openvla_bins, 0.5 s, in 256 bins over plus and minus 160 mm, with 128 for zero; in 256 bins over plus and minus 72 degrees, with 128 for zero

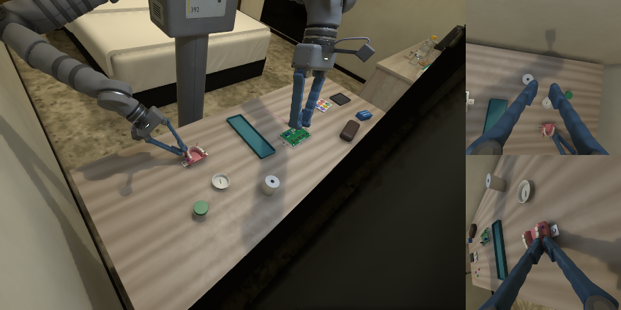R -178 -18 731, 59 58 56, -75 65 13, 1. L 160 -80 509, -9 90 43, -74 23 -63, 22. Camera 609, 16 -64 -75

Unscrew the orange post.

127 126 126 121 121 121 0 128 128 128 128 128 128 45
